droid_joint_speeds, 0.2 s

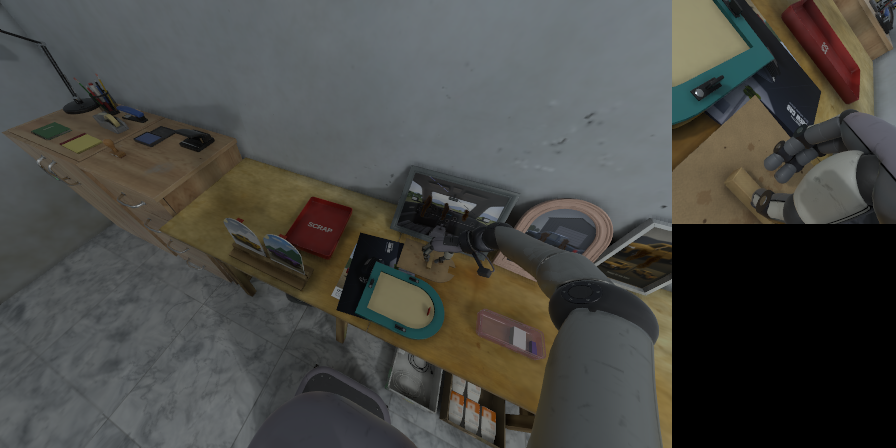R joints 94 19 33 50 5 -55 -107, 575 -93 43, 0 4 -100, -1 100 4, 14, tips 13 27 104, 20 54 105, 6 54 105, -8 34 55. Torso joints 746. Base. Head 25 51. Camera 121 32 672, 56 27 -78, 43 -90 0

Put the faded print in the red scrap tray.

[0.67, 0.66, -0.23, 1.49, 0.18, 0.52, -0.34, 0.89, -0.004, -0.003, -0.002, 0.000, -0.004, -0.001, 0.000, -0.003, -0.001, 0.000, 0.000, -0.001, -0.006, 0.000, 0.000, 0.00, 0.00, 0.00]
